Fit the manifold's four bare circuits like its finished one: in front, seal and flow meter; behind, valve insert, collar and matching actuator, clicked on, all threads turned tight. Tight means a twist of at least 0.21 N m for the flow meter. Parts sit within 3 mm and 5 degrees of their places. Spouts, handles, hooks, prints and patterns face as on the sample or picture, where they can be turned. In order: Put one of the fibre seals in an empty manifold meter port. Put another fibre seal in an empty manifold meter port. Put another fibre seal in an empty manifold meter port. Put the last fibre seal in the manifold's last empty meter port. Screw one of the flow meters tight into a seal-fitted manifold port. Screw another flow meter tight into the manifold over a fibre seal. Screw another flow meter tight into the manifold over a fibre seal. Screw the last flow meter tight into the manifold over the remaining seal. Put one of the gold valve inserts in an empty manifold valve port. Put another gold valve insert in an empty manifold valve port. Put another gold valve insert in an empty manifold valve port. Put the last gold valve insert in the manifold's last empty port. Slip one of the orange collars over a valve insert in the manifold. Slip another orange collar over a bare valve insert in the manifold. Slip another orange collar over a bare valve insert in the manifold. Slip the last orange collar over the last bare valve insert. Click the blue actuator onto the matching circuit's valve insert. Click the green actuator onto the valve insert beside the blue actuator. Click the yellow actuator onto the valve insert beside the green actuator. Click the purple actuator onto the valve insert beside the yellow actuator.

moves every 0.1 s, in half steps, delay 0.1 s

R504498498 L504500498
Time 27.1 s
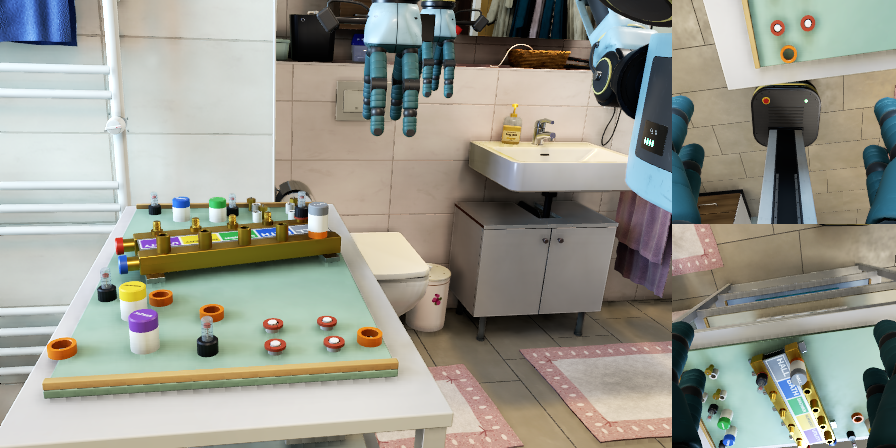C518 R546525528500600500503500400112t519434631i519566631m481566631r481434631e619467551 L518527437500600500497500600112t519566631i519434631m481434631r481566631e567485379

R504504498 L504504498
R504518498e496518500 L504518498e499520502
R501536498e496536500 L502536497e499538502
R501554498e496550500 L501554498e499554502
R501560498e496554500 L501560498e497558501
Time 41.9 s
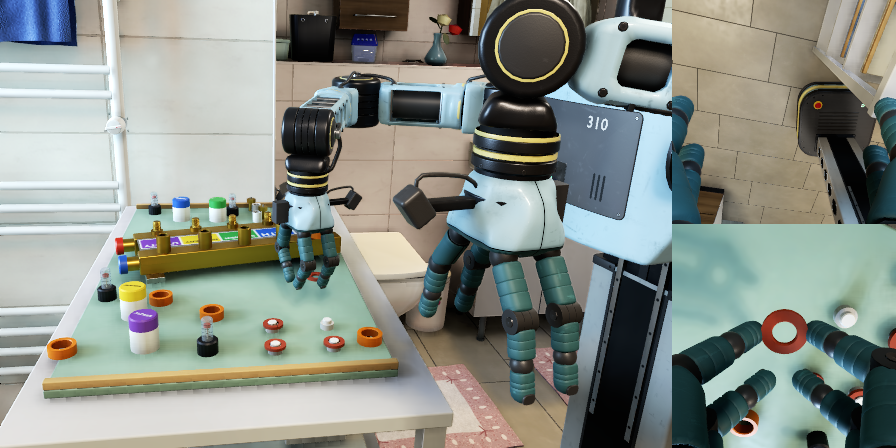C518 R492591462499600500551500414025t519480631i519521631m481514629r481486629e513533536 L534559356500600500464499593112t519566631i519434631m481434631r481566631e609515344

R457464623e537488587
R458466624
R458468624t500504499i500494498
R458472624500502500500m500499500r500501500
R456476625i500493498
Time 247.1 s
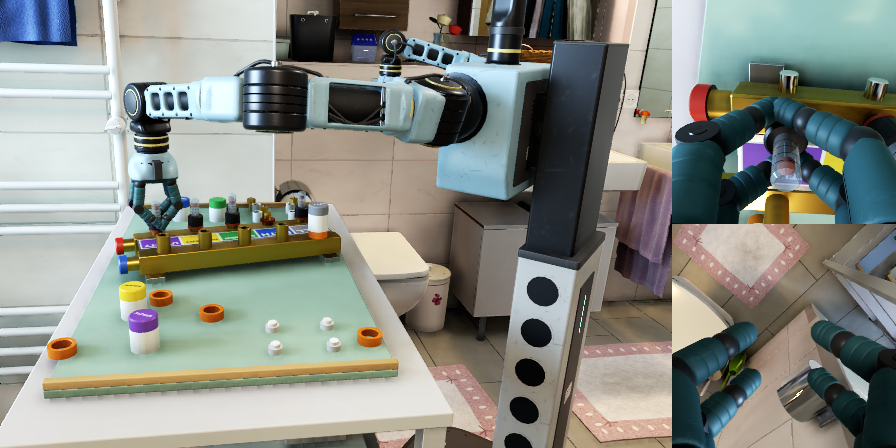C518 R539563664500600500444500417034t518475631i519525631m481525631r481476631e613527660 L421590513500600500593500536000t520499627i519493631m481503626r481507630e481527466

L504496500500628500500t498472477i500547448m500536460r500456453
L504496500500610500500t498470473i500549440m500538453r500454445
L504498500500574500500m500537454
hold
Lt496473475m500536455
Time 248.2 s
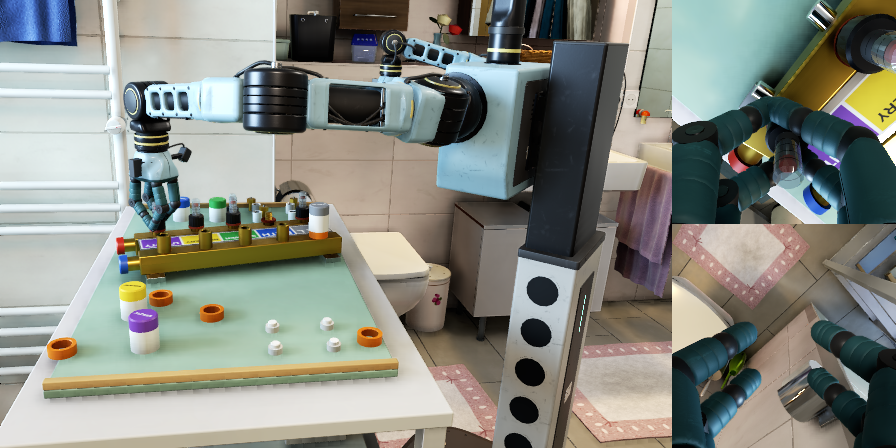C518 R539563665500600500443500418034t518475631i519525631m481525631r481476631e614527660 L421589514500600501585500448000t521496626i519490632m481504625r481510631e481527466

L505500496500470500500t499528505i500484499m500471506r500514500
L507500497498442499500t498528506m500471507r500514500e500494504
L507500497500420500500t498528505m500474506r500513501
L503498499500420500500t498509502i500494501m500489502
L501500498500436500500t499501500m500497500r500503500
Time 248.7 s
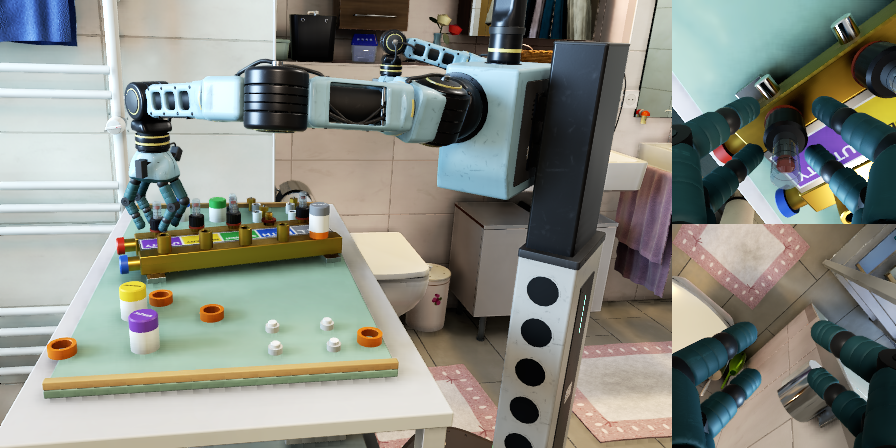C518 R539563664500600500444500417034t518475631i519525631m481525631r481476631e614527660 L421590513500600500598500480036t519528631i519476631m481475631r481524631e481527466

L501498498500460500500t500496500r500501500
L501498494
L504498486
L503498479
L503498476
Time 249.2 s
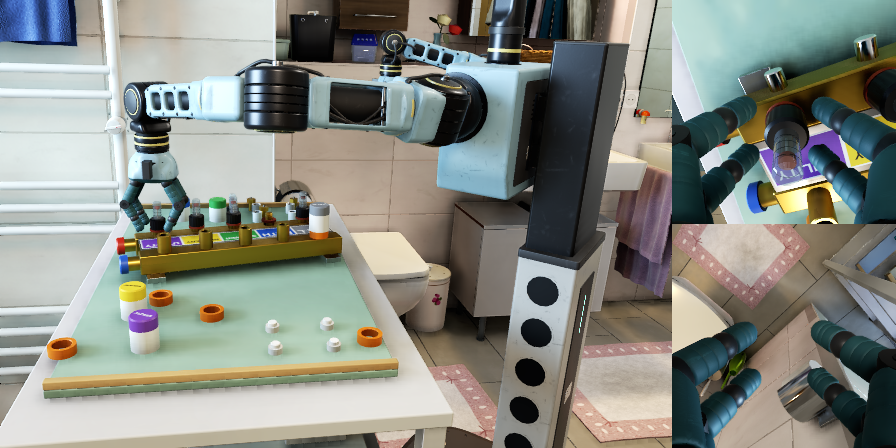C518 R539563664500600500444500417034t518475631i519525631m481525631r481476631e613527660 L421590512500600500600500503034t519525631i519475631m481475631r481526631e482527466

L502498478
L502498485
hold
hold
hold
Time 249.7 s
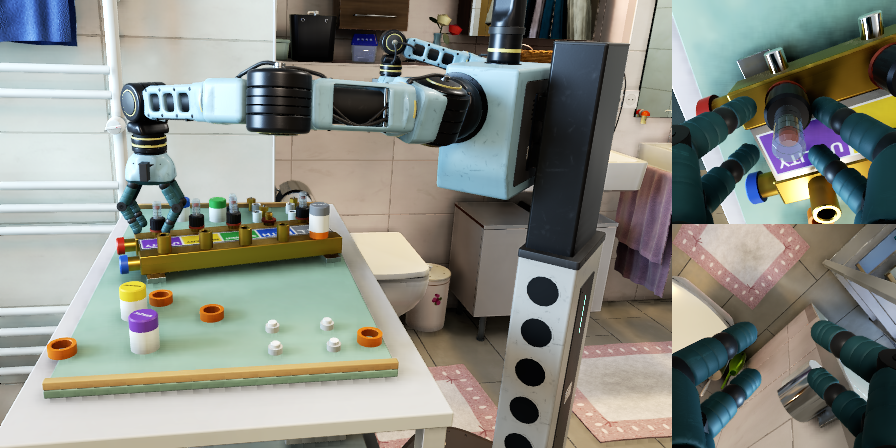C518 R539563664500600500444500417034t518475631i519525631m481525631r481476631e613527660 L421589509500600500600500503034t519525631i519475631m481475631r481526631e483527463

L503498499
hold
Lt500495500i500505500m500505500r500490500
hold
Lt500494500i500505500r500495500
Lt500500499i500505500m500504500r500496500
Lt500500499i500505500m500504500
Li500501499m500504500
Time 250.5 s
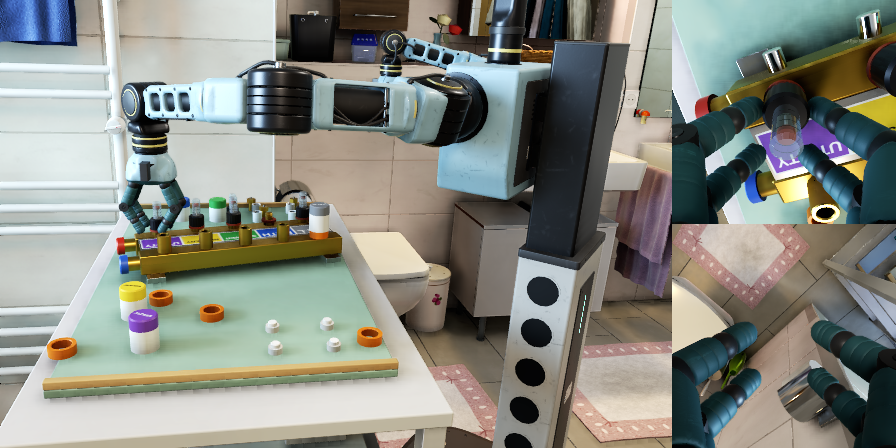C518 R539563664500600500443500417034t518475631i519525631m481525631r481476631e613527660 L421589509500600500600500503026t519522631i519480631m481480631r481518631e483527463

L501498498500506500500t500490497i500512495m500511496r500489495
L501496498500516500500t500473488i500535480m500533481r500467480
L498496499500526500500t500461477i500549460m500546461r500454460
L498496499500532500500t500460474i500551454m500539462r500461462
L496496500500536500500t500462477i500549457m500536467r500465467
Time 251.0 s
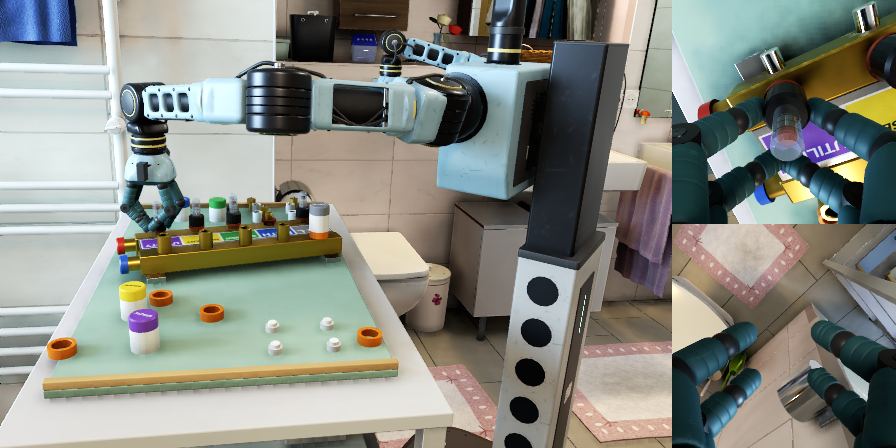C518 R539563664500600500443500417034t518475631i519525631m481525631r481476631e613527660 L421590509500600500600500493020t519519630i519483630m481494626r481503625e483527463

L496496500500536500500t499465479i500547460m500534470r500467470
L497496501500536500500t499466481i500546463m500533473r500468473
L497496501500538500500t499467481i500545465m500532474r500469474
L496496502500538500500t499468483i500544467m500531476r500470476
L496496502500538500500t499469483m500530476r500471476
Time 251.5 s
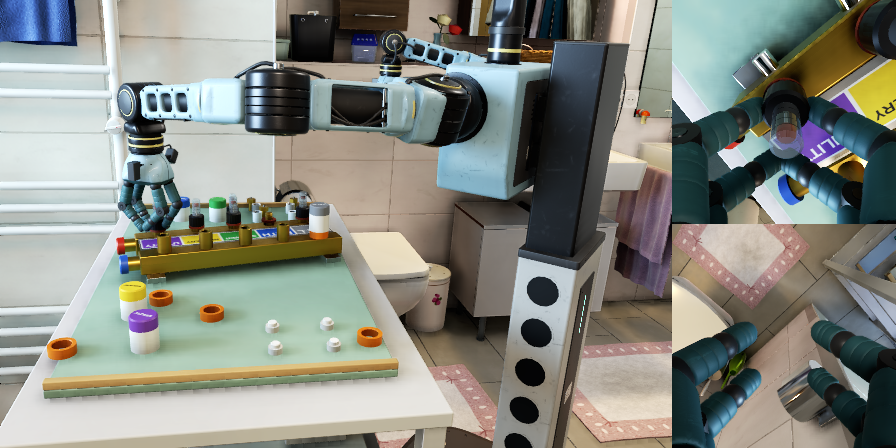C518 R539563664500600500444500417034t518475631i519525631m481525631r481476631e613527660 L420590509500600500595500468019t520519630i519483630m481494626r481503625e482527464

L498496503500530500500t499470484i500543468m500530477r500471477
L499496502500520500500
Li500542469m500529478r500472478
Lt498470485i501542470
Li501542470m500529479r500472479
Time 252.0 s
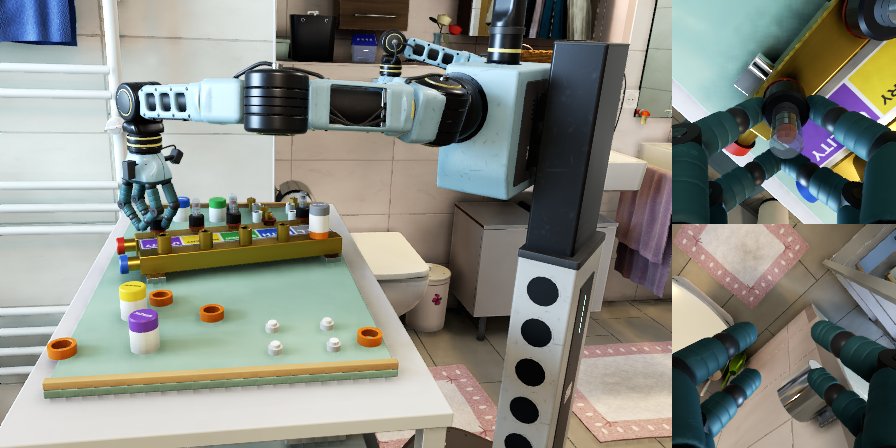C518 R539563664500600500444500417034t518475631i519525631m481525631r481476631e613527660 L419589509500600500589500454019t521519630i519483630m481494626r481503625e482527465

Li501542470
Lt498477490i501534480m500523485r500478485
Lt499492498i500513496m500508496r500492496
Lt500501500i500499500m500499500r500501500
Lt500503500i500497500m500497500r500503500
L503496499t500504500i500495500m500496500r500504500
L504484498
L504468498
L503448499t499500500i500498500m500492502r500511503e500480504
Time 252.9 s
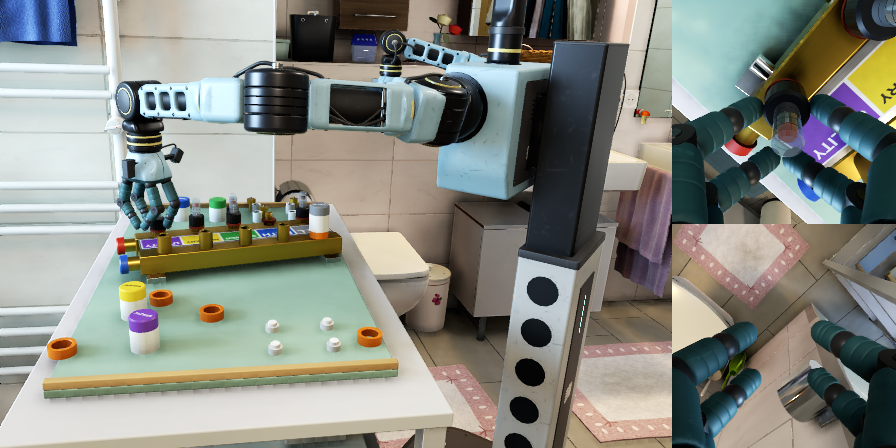C518 R539563664500600500443500418034t518475631i519525631m481525631r481476631e613527660 L419589509500600500588500453029t521524630i519479631m481489627r481507626e482527466

L503436502500498500500i500498500m500490503r500513503
L508436514500492500500t498500500i500498500m500489503r500513503
L514446532500480500500m500492502r500509502
L522462560500462500500t499501501m500495502r500506502
L530478586500442500500m500497501
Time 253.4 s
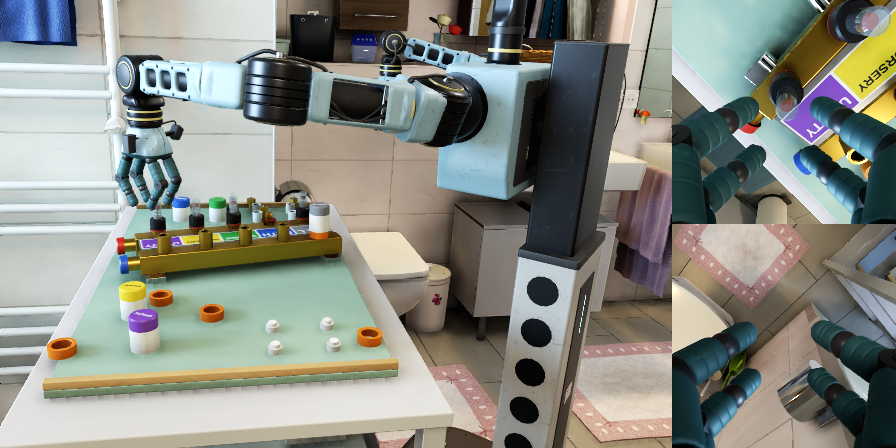C518 R539563664500600500443500417034t518475631i519525631m481525631r481476631e613527660 L420577511500600500590500457032t519524630i519476631m481479630r481521629e482523466

L535490598500424500500
L537496599502412501500
L534500588502404501500r500501500e487486546
L530504578502402501500m500499500
L527504568502400501500
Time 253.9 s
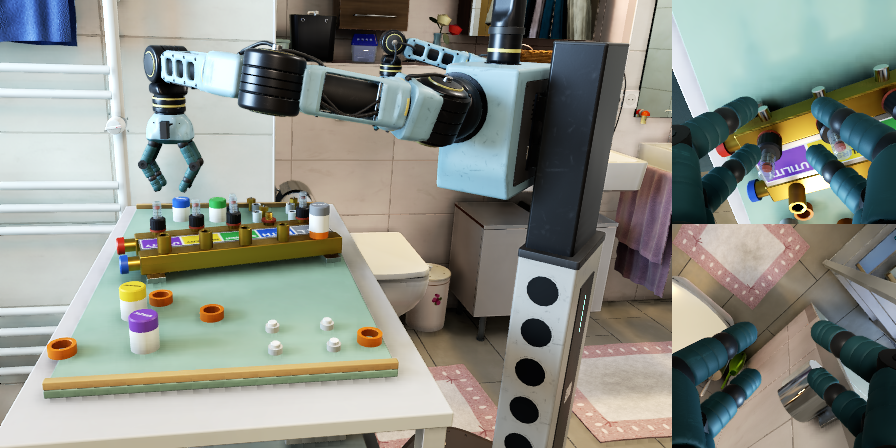C518 R539563665500600500444500417034t518475631i519525631m481525631r481476631e613527660 L426575530500600500600500508033t519525631i519476631m481476631r481524631e479521474

L523506563502400501500
L522506557502402501500
L521506554502402501500
L520506552502402501500
L520506552502402501500e494494541
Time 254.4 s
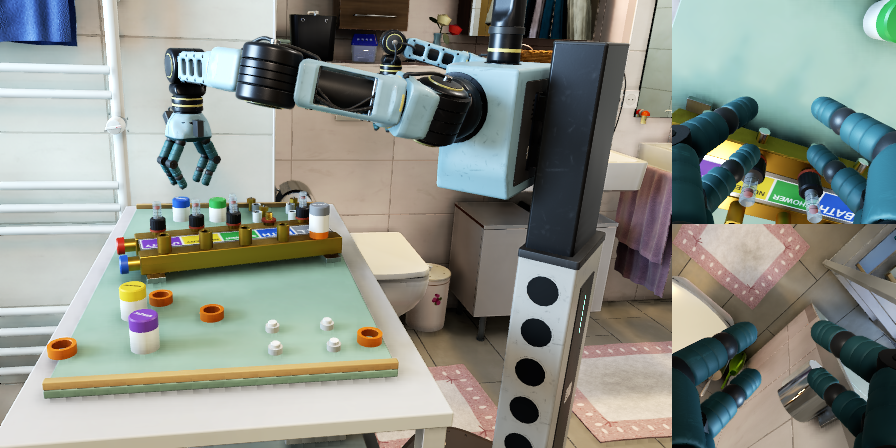C518 R539563665500600500443500417034t518475631i519525631m481525631r481476631e613527660 L430576544500600500570501572033t519525631i519476631m481475631r481525631e477519482

L519508553502404501500e497490545
L521508554502404501500
L521510554501404498500
L522510557501404498500
L524514561500404500500
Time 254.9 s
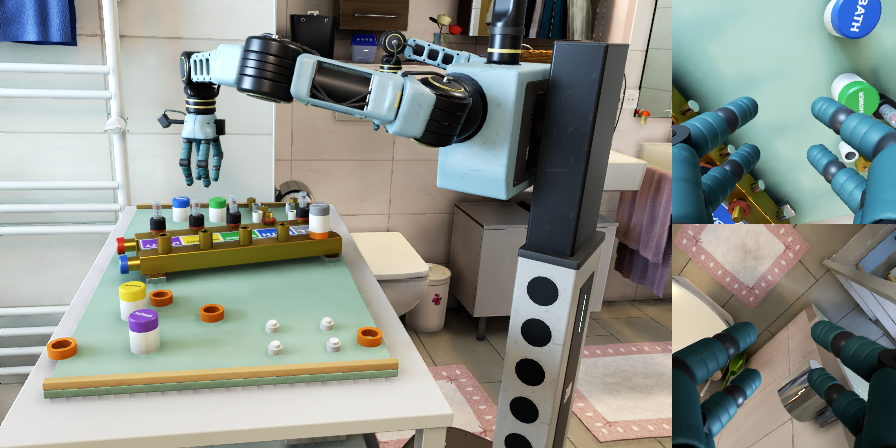C518 R539563665500600500443500417034t518475631i519525631m481525631r481476631e613527660 L434578555500600500507500600033t519525631i519476631m481475631r481525631e476518491

L526516566502404501500
L529520576502406501500
L530524586502408501500
L532532587502420501500
L530536583502434501500
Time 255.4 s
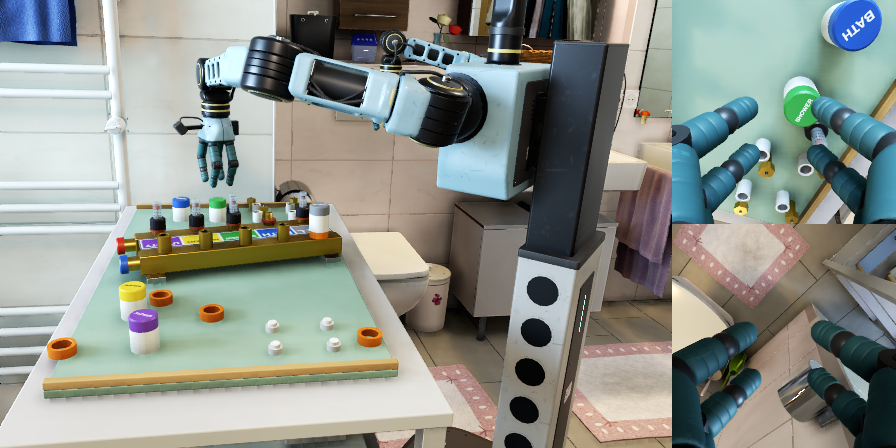C518 R539563665500600500443500417034t518475631i519525631m481525631r481476631e613527660 L440582570500600500442500581033t519525631i519476631m481475631r481525631e477519503

L523536563502452501500
L517532543502468501500
L509522520500482500500
L505512508
hold
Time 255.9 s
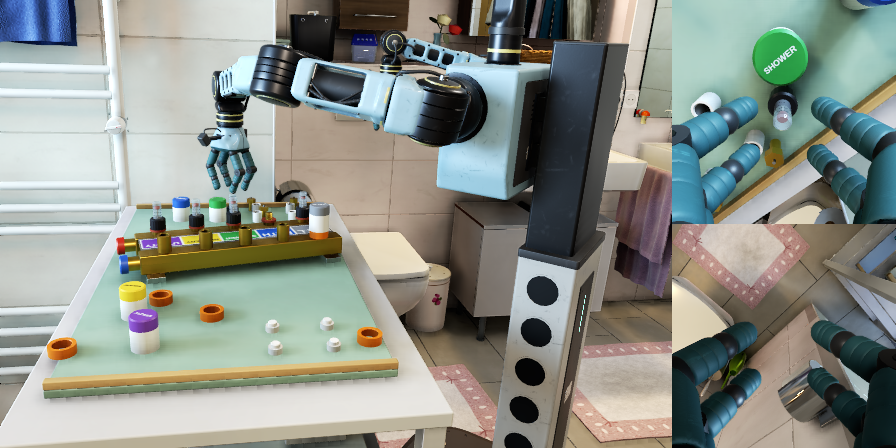C518 R539563665500600500444500417034t518475631i519525631m481525631r481476631e614527660 L444589583500600500418500557033t519525631i519476631m481475631r481525631e479522515

hold
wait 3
L500498496
L501498494
hold
hold
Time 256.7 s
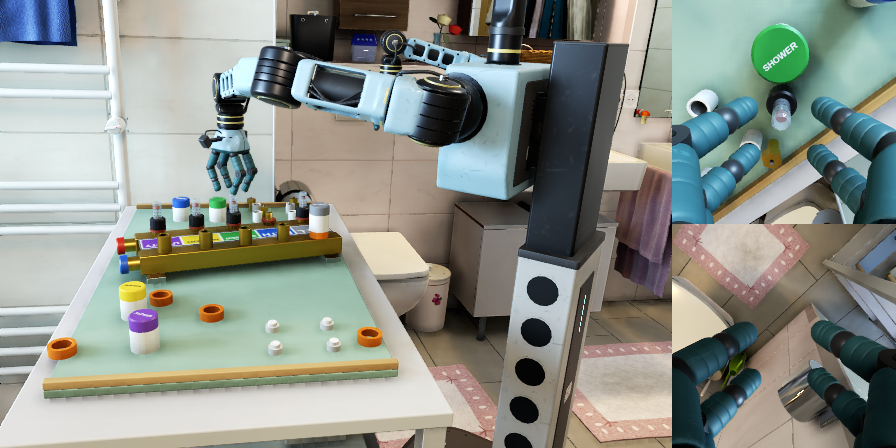C518 R539563665500600500443500417034t518475631i519525631m481525631r481476631e614527660 L444590583500600500417500556033t519525631i519476631m481475631r481525631e479523515

L500500496
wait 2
Lt500495500i500504500m500505500r500496500
L502500497
L504510498t500499500i500501500m500501500r500499500
L505524499t500492498i500512497m500512497r500488497
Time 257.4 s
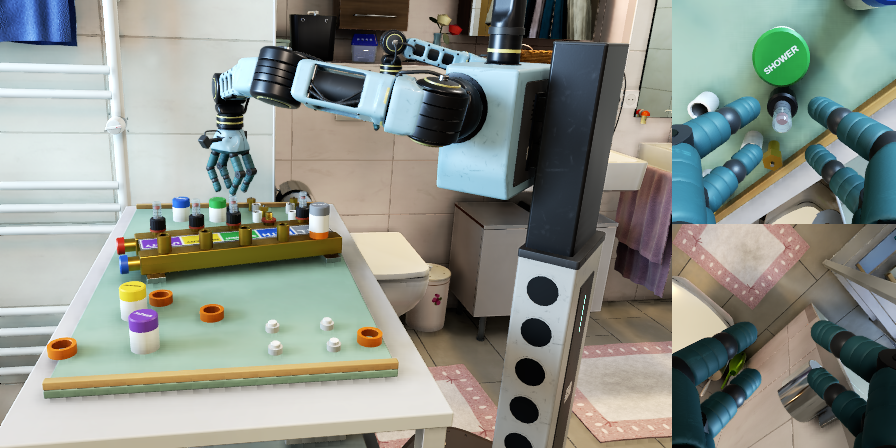C518 R539563665500600500444500417034t518475631i519525631m481525631r481476631e614527660 L444590583500600500417500556027t519522631i519478631m481478631r481522631e478523515

L504542498t500499500i500501500m500501500r500499500
L504552498t500492498i500510497m500510497r500490497e501520510
L501552498502500501500t500502500i500496501m500496501r500503501
L502544497
L501534498t500504501i500495502m500495502r500505502
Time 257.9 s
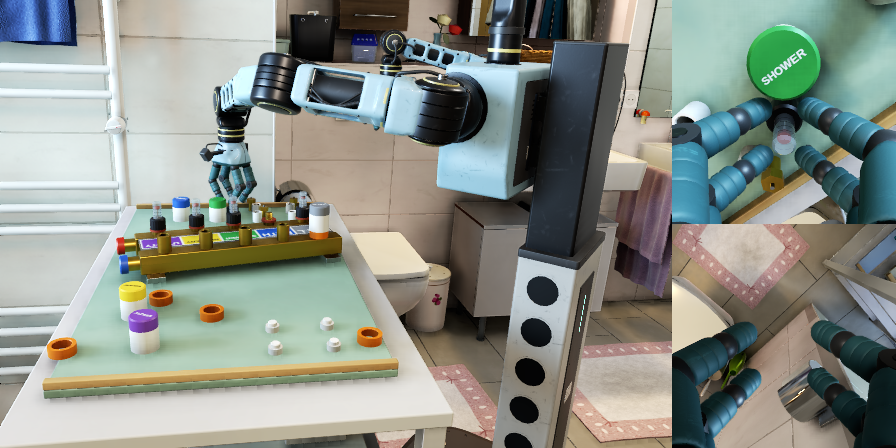C518 R539563665500600500444500417034t518475631i519525631m481525631r481476631e614527660 L444598583500600500417500556015t519516630i519485629m481485629r481515629e478526516

L502526497
L502516497
hold
hold
L501500498
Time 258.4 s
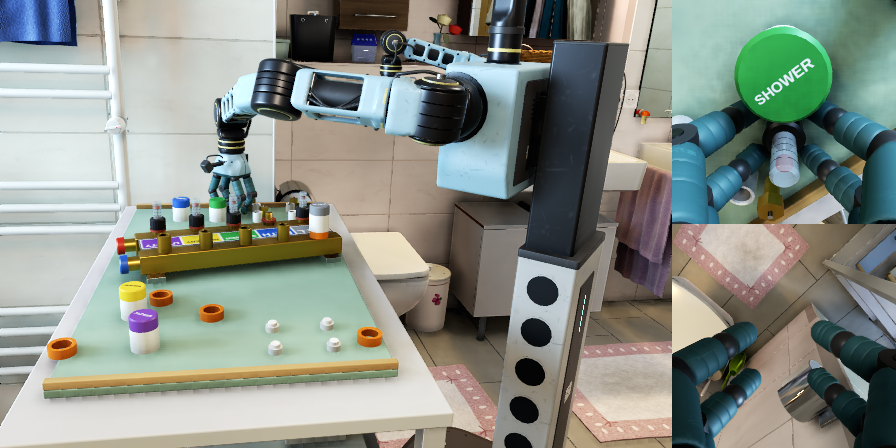C518 R539563665500600500443500417034t518475631i519525631m481525631r481476631e614527660 L444603583500600500417500556024t519520631i519480631m481480631r481520631e478528516

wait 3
Lt500495500i500505500m500505500r500495500
hold
Lt500495500i500505500m500505500r500495500
Lt500495500i500505500m500505500r500495500
Lt500495500i500505500m500505500r500495500
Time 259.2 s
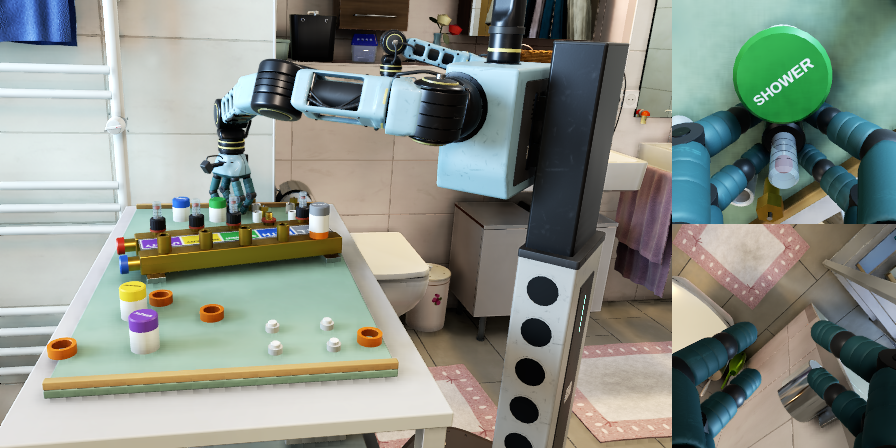C518 R539563665500600500444500417034t518475631i519525631m481525631r481476631e614527660 L444603583500600500417500556015t519515631i519484631m481484631r481516631e478528517

Lt500495500i500505500m500505500r500495500
Lt500495500i500505500m500505500r500495500
L502496497t500495500i500505500m500505500r500495500
L502484497t500501500i500506500m500501500r500495500
L502468497t500497499i500505498m500505498r500495498
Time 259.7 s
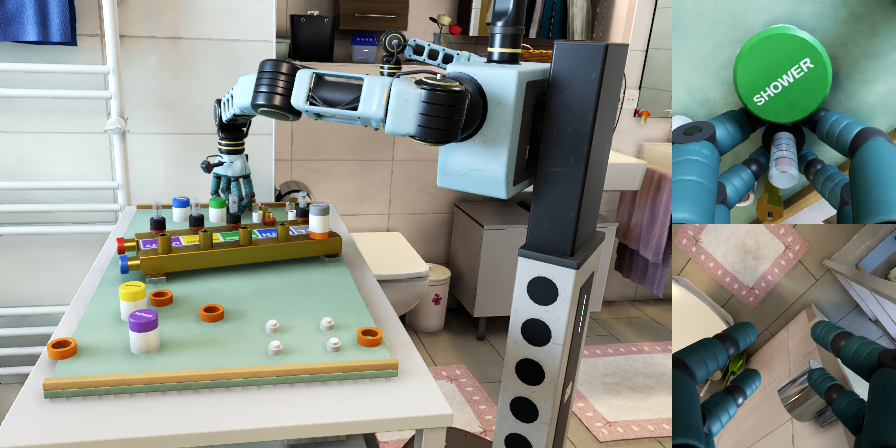C518 R539563665500600500444500417034t518475631i519525631m481525631r481476631e614527660 L444603583500600500417500556002t519509631i519490632m481490632r481510632e478528516

L501446498t500493496i500512494m500513494r500488494
L502430497500498500500t500487494i500517490m500520490r500482490
L506428485500492500500i500516490m500518490r500483490
L515436472500482500500t500489495i500516491m500517491r500483491
L530446446500464500500
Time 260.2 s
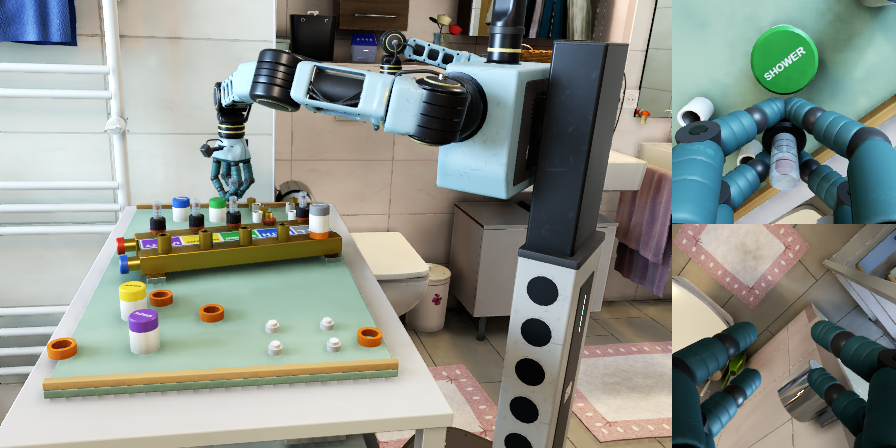C518 R539563665500600500444500417034t518475631i519525631m481525631r481476631e614527660 L445593582499600500416499555000t519506630i519495630m481494630r481506630e478523514

L541454424500444500500
L547464414501424498500e497460407
L546472416501410498500e503464413
L542480422499404497500
L539484430499402497500
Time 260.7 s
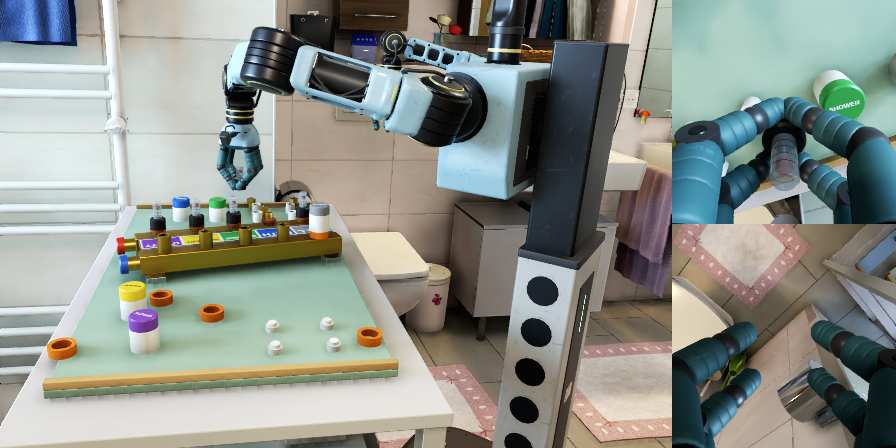C518 R539563665500600500443500417034t518475631i519525631m481525631r481476631e614527660 L452584569499600501401499517000t519505630i519495630m481494630r481506630e477514497

L536486435499402497500
L535488437499400497500
L535490437499402497500
L537492434499402497500
L541494427501404498500
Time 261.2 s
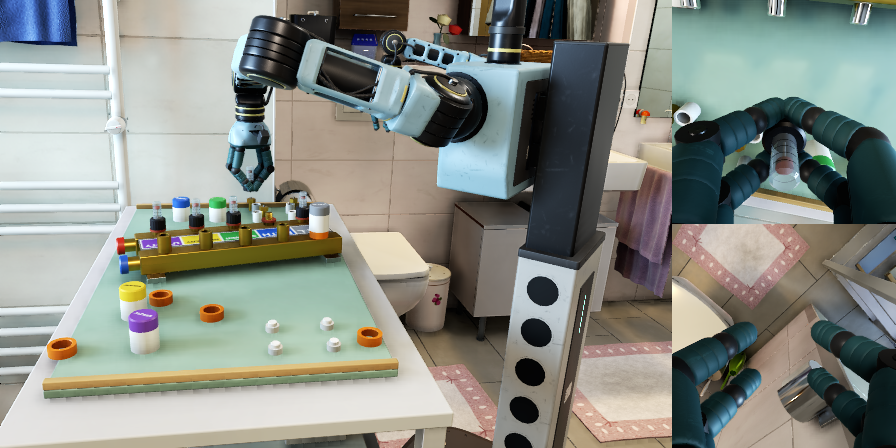C518 R539563665500600500444500417034t518475631i519525631m481525631r481476631e613527660 L459581555499600501414500449000t519505630i519495630m481494630r481506630e479511482

L544496419500406500500e522520416
L546500416500418500500
L545506417498434499500
L537516434499454497500
L527522455499472497500e515534460
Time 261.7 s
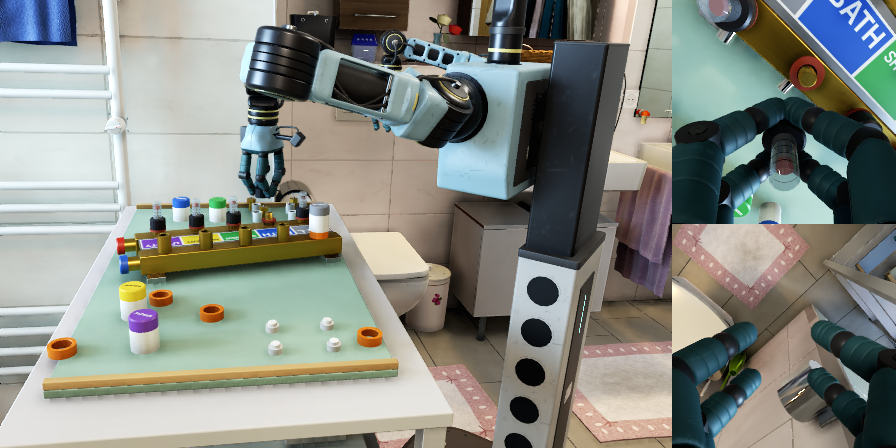C518 R539563664500600500443500417034t518475631i519525631m481525631r481476631e613527660 L468580539499600501460500408000t519505630i519495630m481494630r481506630e484515465

L514520476498484499500e505528480
Le501516491
hold
hold
hold
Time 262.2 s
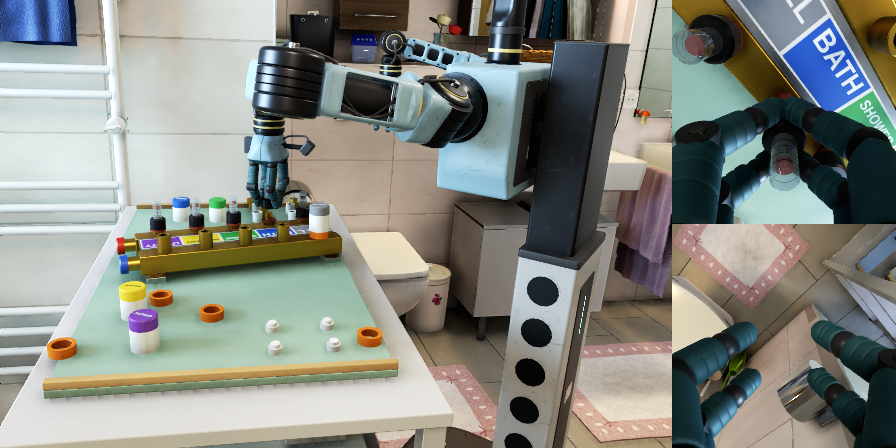C518 R539563665500600500444500417034t518475631i519525631m481525631r481476631e613527660 L471584534499600500473500404000t519505630i519495630m481494630r481506630e486520459

hold
hold
hold
L502500501
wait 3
L503506499501482498500t499486493i500522487m500522487r500478487
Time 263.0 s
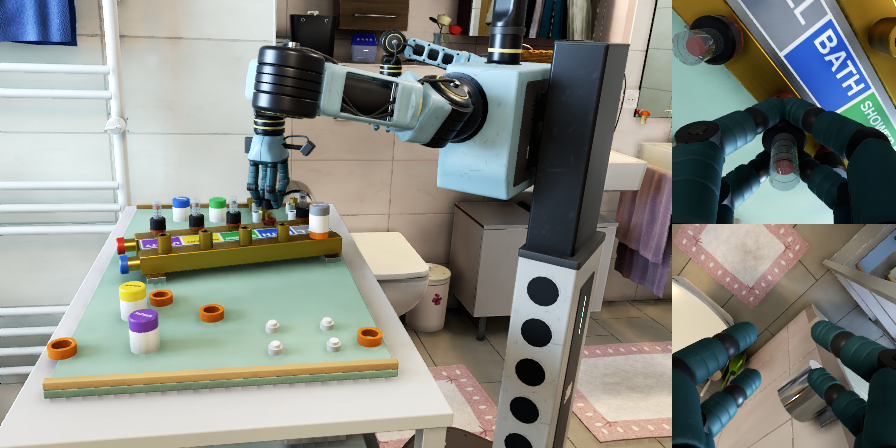C518 R539563665500600500444500417034t518475631i519525631m481525631r481476631e613527660 L471584534500600500472500404000t519505630i519495630m481494630r481506630e486520459

L503514499501468498500t499474482i500537469m500537469r500463469
L503520499500468500500t499465469i500546446m500546446r500454446
L503522499t499467470
L503520499r500456446
L501516498502500501500i500544446
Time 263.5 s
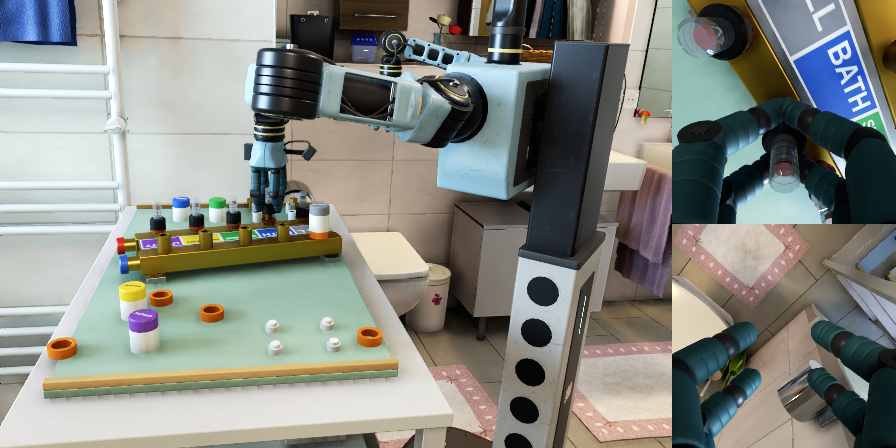C518 R539563665500600500443500417034t518475631i519525631m481525631r481476631e613527660 L471587534500600500488500401000t519502628i519497629m481498628r481503629e486521460

L502510497502514501500
L501504498500530500500t499469472
L503500499500556500500i500545444
L503500499500580500500t498470474
L503500499500606500500t498470474e500496500
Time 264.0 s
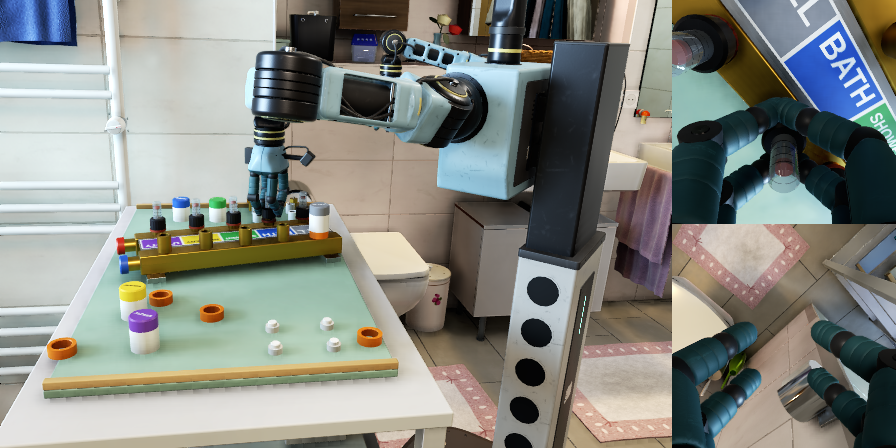C518 R539563664500600500444500417034t518475631i519525631m481525631r481476631e613527660 L471589534500600500468500405000t520500626i519495630m481498628r481503629e486522460

L503500499500622500500
L503500499500634500500i500546443
L503500499500638500500
L503500499499638502500
L503502499499638502500e498498503
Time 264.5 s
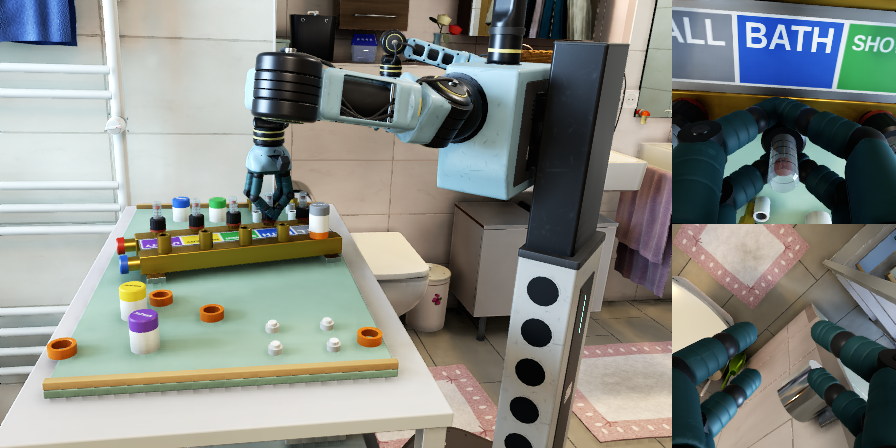C518 R539563664500600500443500417034t518475631i519525631m481525631r481476631e613527660 L471589534500600500406501466000t520500626i519495631m481498628r481504629e486522459

L503500499499640502500
L503500499500640500500i500547442
L503500499500640500500r500455445
L501500498500638500500i500547441e499500502
L501500498500638500500m500542449
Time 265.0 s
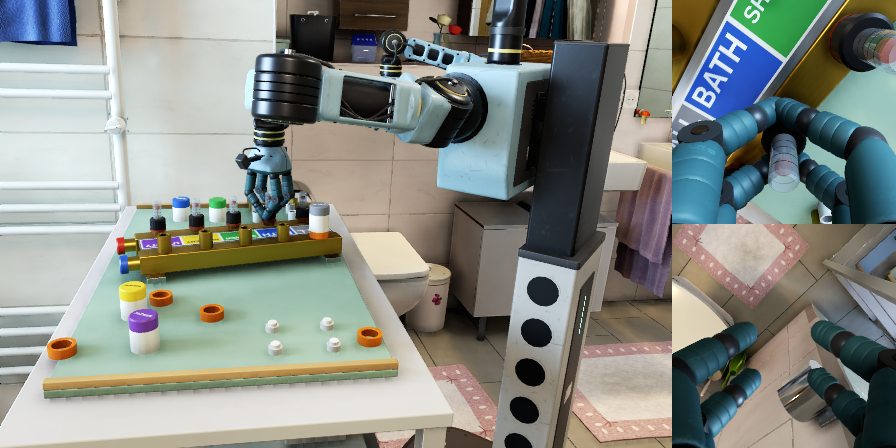C518 R539563664500600500443500417034t518475631i519525631m481525631r481476631e613527660 L471589534500600500421500561000t520500626i519494631m481499628r481504630e486522459

L501500498500638500500r500455444
L501500498500640500500e499498502
L501500498502640501500
L501500498502640501500
L501500498500638500500
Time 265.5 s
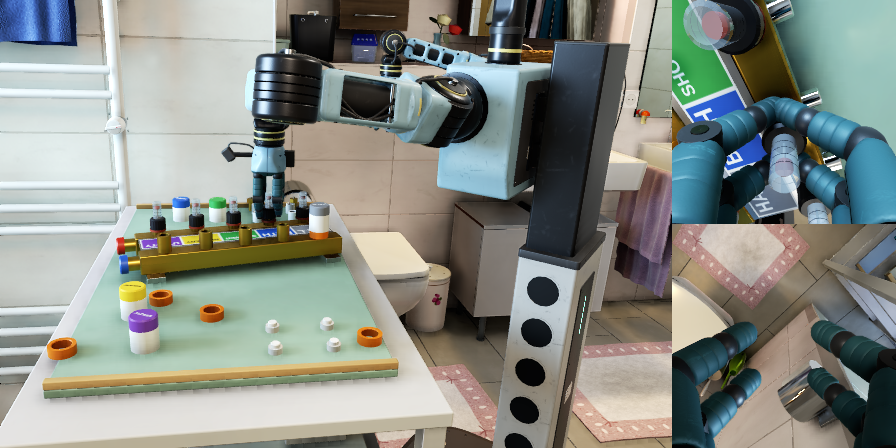C518 R539563665500600500443500417034t518475631i519525631m481525631r481476631e613527660 L471589534500600500509500600000t520500626i519494631m481500627r481505630e486522459

L502500501499638502500m500541451r500454443e498498503
L502500501499638502500
L502500501500640500500
L502500501500640500500
L503500499500640500500e500498500
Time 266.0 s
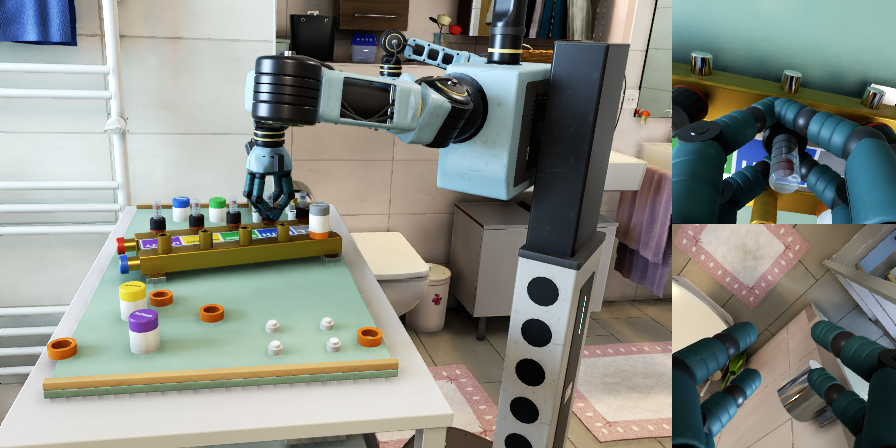C518 R539563664500600500444500417034t518475631i519525631m481525631r481476631e613527660 L471589534500600500589500546000t520500626i519494631m481500627r481506631e486523459

L503500499500638500500
L503500499500638500500r500453441
L503500499500640500500
L503500499500640500500
L503500499500636500500e499496502
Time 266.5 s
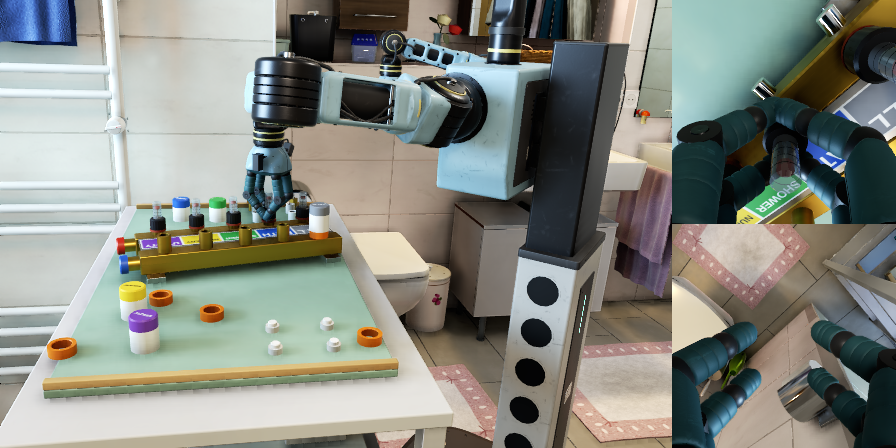C518 R539563665500600500443500417034t518475631i519525631m481525631r481476631e613527660 L471589534500600500586500450000t520500626i519494631m481500627r481507631e486523459

L503500499499618502500
L504500498499596502500
L504498498500560500500
L504498498500530500500
hold
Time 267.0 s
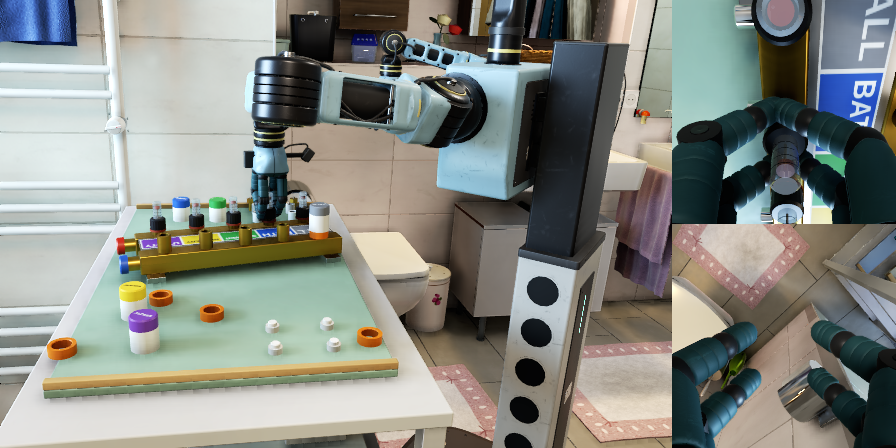C518 R539563665500600500443500418034t518475631i519525631m481525631r481476631e613527660 L471589534500600500533500405000t520500626i519494631m481500626r481507632e486523459

hold
hold
Lt499471475i500547442m500540452r500452441
L504498498500494500500t499479485i500541460m500533469r500458459
L504498498500476500500t499498498i500518487m500510493r500482487
L504498498500450500500t499513505i500495499m500488504r500505499
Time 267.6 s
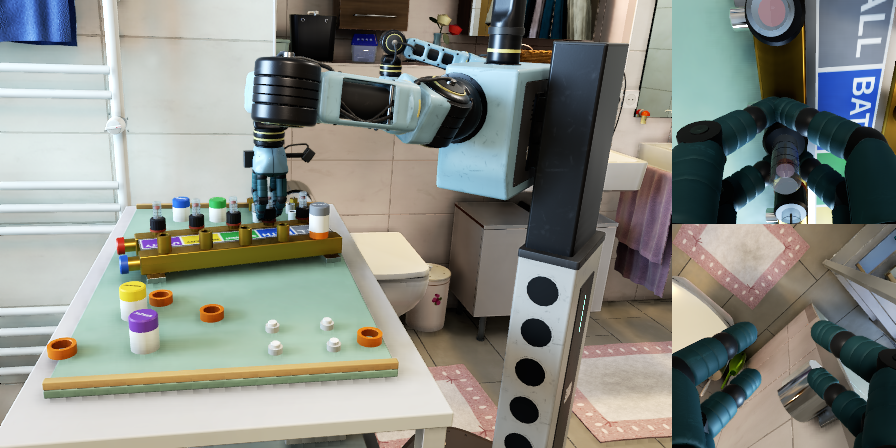C518 R539563665500600500443500417034t518475631i519525631m481525631r481476631e613527660 L471589534500600500532500405000t520500626i519493631m481500627r481507632e486523459

L504498498500414500500t499515505i500492500m500485504r500507499
L504496498500386500500r500510501
L503498499500366500500t499508502i500491501m500487503r500509501e498494503
L500500500500360500500t499502501i500494501m500491502r500504501
L500500500500358500500i500498500m500498501r500501500
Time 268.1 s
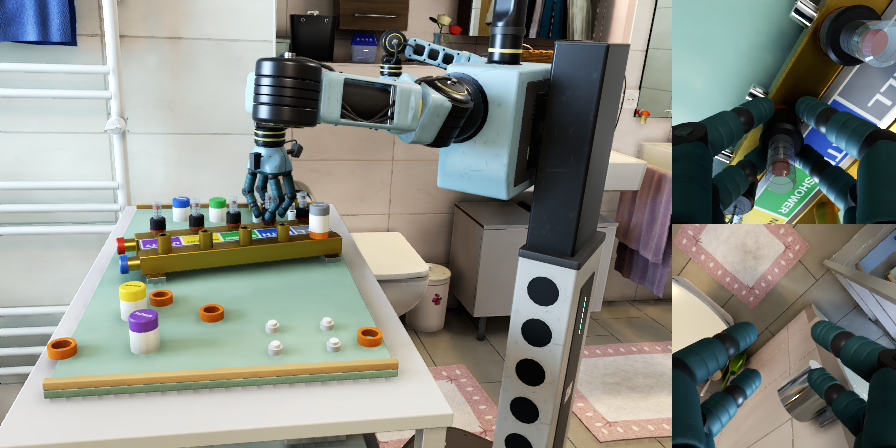C518 R539563664500600500444500417034t518475631i519525631m481525631r481476631e613527660 L471589534500600500585500447014t519515631i519485631m481485631r481515631e486523459

L501500498502358501500i500501500m500501500r500499500
L501498498502356501500m500503500e500496504
L503498499502356501500
L503498499500356500500
L501498498500356500500
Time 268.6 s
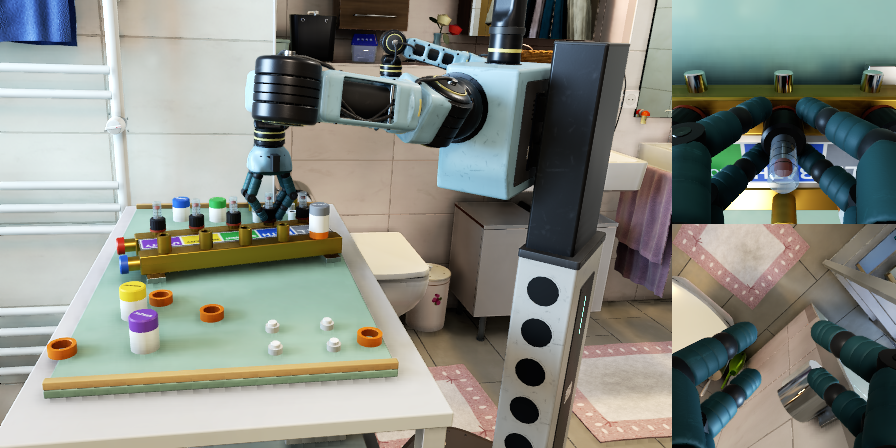C518 R539563664500600500443500417034t518475631i519525631m481525631r481476631e613527660 L471589534500600500589500546014t518515631i519485631m481485631r481515631e486523459

L501498498500356500500e499496502
L501498498500358500500
L503498499500358500500
L503498499500358500500e499496502
L501498498500356500500
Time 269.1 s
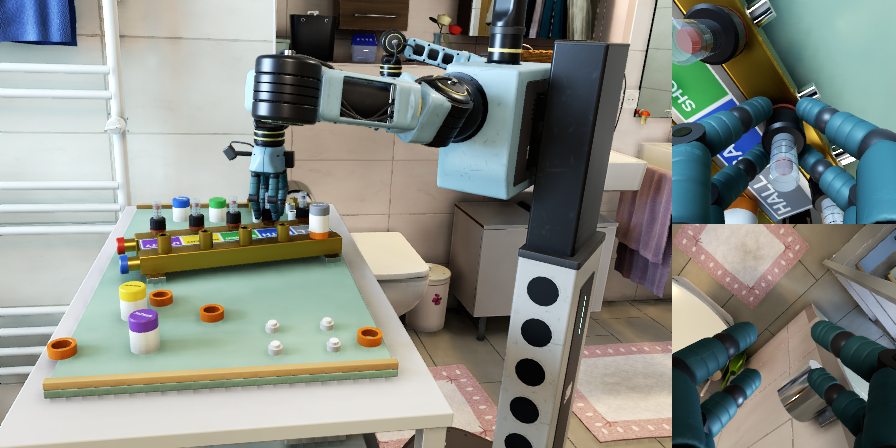C518 R539563664500600500444500417034t518475631i519525631m481525631r481476631e613527660 L471589534500600500506500600014t518515631i519485631m481485631r481515631e486523459

L501498498500356500500
L501498498500356500500e499494506
L501498498500356500500
L503498499500356500500
L503498499500358500500
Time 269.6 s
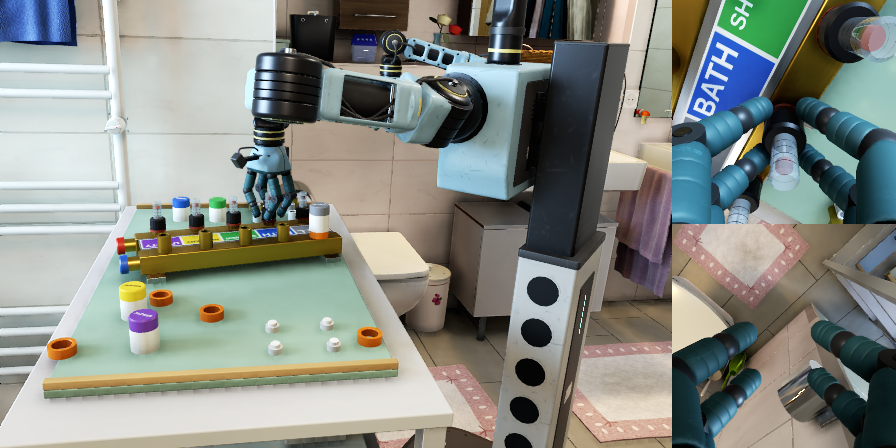C518 R539563665500600500443500417034t518475631i519525631m481525631r481476631e613527660 L471589534500600500417500555014t518515631i519485631m481485631r481515631e486522459

L503500499500358500500e499494502
L501500498500358500500
L500500500500356500500
L501500498500356500500
L501498498500356500500e499498502
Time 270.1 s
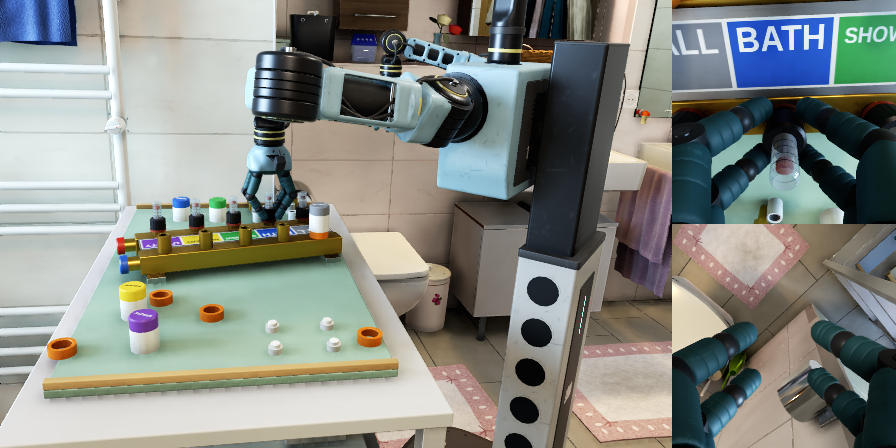C518 R539563665500600500444500417034t518475631i519525631m481525631r481476631e613527660 L471589534500600500410500457014t518515631i519485631m481485631r481515631e486522459

L501498498500360500500
L503498499500372500500
L503500499500394500500e499496502
L503500499500430500500
L501500498502464501500
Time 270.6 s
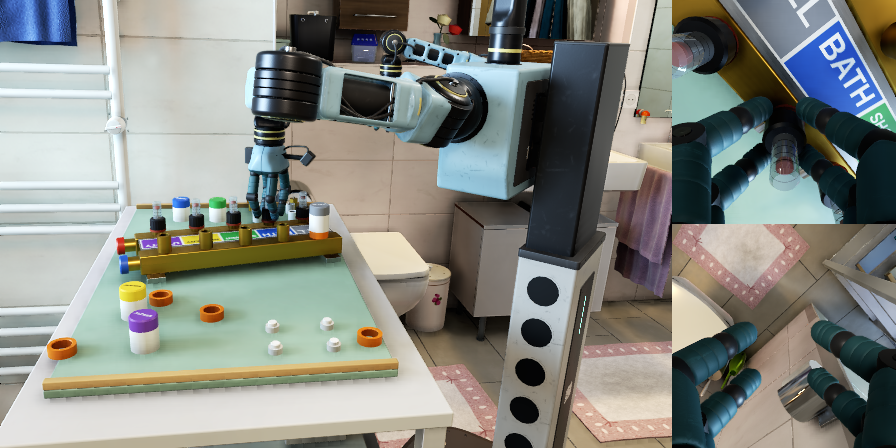C518 R539563665500600500443500417034t518475631i519525631m481525631r481476631e613527660 L471589534500600500479500402014t518515631i519485631m481485631r481515631e486521460

hold
L501498498
hold
L501498498500500500500
Lt500494500i500505500m500505500r500496500
hold
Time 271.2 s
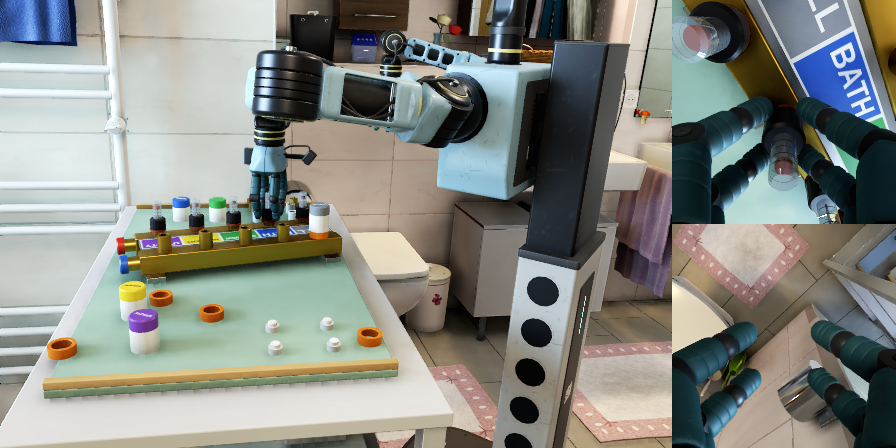C518 R539563665500600500443500417034t518475631i519525631m481525631r481476631e613527660 L471589534500600500489500401014t518515631i519485631m481485631r481515631e486521459

Lt500494500m500506500r500496500
L502498501t500494500i500505500m500506500r500496500
L502498501500512500500t500494500i500505500m500506500r500496500
L502498501500534500500t500499499i500505500m500501500r500495500
L501500498500566500500i500505500r500495500
